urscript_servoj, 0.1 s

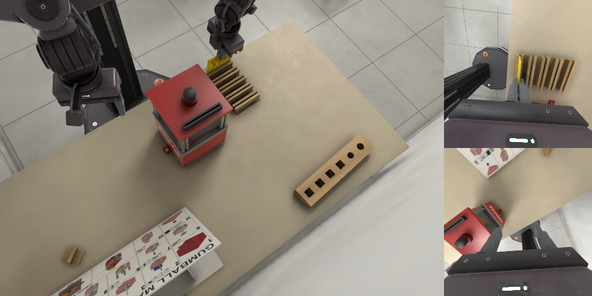R joints 145 44 -128 128 -70 31 18, 383 -187 1121, 0 0 -100, -53 -85 0, 70. L joints 96 57 -120 128 -69 -9 -115, 314 217 904, -7 0 -100, 100 -5 -7, 2. Torso joints 789. Base. Camera 767 -237 1783, -23 27 -93, 64 77 7
servoj([2.5299, 0.7660, -2.2417, 2.2305, -1.2231, 0.5392, 0.3140]) # right
rq_move(93) # right
servoj([1.6673, 0.9979, -2.0998, 2.2416, -1.2056, -0.1650, -2.0034]) # left
rq_move(251) # left
set_torso([0.789])
set_base([0.000, 0.000, 0.0000])

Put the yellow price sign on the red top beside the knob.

servoj([2.5270, 0.7664, -2.2432, 2.2312, -1.2209, 0.5352, 0.3146]) # right
servoj([1.7708, 1.0263, -2.0433, 2.3088, -1.3014, -0.0556, -1.9507]) # left
rq_move(254) # left
set_torso([0.790])
set_base([0.000, 0.000, 0.0001])
